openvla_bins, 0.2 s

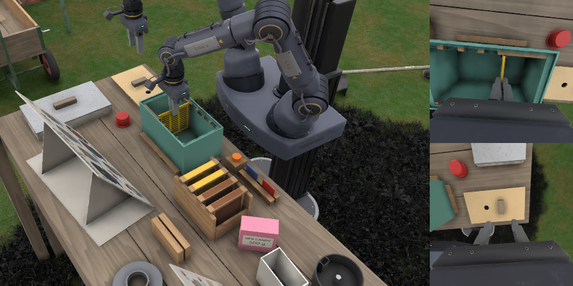R -281 -346 1556, -4 71 71, -61 -58 54, 45. L -133 -106 1411, -5 71 70, -61 -58 54, 3. Base. Camera 1049, 4 -71 -71

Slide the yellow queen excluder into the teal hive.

128 128 128 128 128 128 103 128 130 130 128 128 128 46 128 128 128
